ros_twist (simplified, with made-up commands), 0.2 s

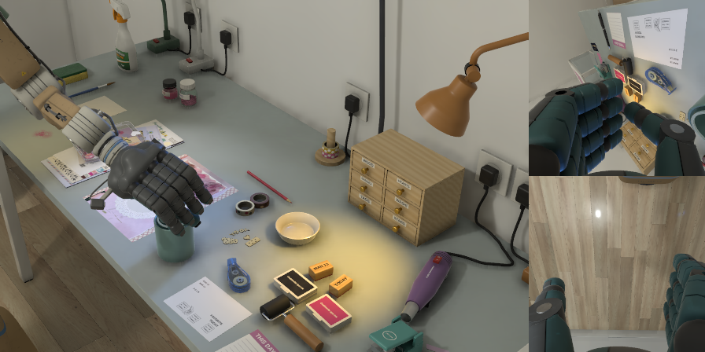R 662 -241 967, 0 0 -100, 0 100 0, 156, tips 0 -96 181, 43 93 184, 14 93 184, -14 93 184, -43 93 184. L 597 464 922, 81 35 -47, -56 22 -80, 1, tips 0 25 180, 43 -2 178, 14 -2 178, -14 -2 178, -43 -2 178. Camera 1581 -111 1765, -66 51 -56, 62 79 -1

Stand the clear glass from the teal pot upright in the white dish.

right_twist: {linear: {x: 0.000, y: 0.000, z: 0.000}, angular: {x: 0.00, y: 0.00, z: 0.00}}
right_gripper: {position: 0.156}
right_thumb: {thumb_x: 0.000, thumb_y: 0.000, thumb_z: 0.000}
right_index: {index_x: 0.000, index_y: 0.000, index_z: 0.000}
right_middle: {middle_x: 0.000, middle_y: 0.000, middle_z: 0.000}
right_ring: {ring_x: 0.000, ring_y: 0.000, ring_z: 0.000}
right_little: {little_x: 0.000, little_y: 0.000, little_z: 0.000}
left_twist: {linear: {x: -0.040, y: 0.038, z: -0.075}, angular: {x: -0.91, y: 0.24, z: 0.87}}
left_gripper: {position: 0.001}
left_thumb: {thumb_x: 0.000, thumb_y: 0.000, thumb_z: 0.000}
left_index: {index_x: 0.000, index_y: 0.000, index_z: 0.000}
left_middle: {middle_x: 0.000, middle_y: 0.000, middle_z: 0.000}
left_ring: {ring_x: 0.000, ring_y: 0.000, ring_z: 0.000}
left_little: {little_x: 0.000, little_y: 0.000, little_z: 0.000}
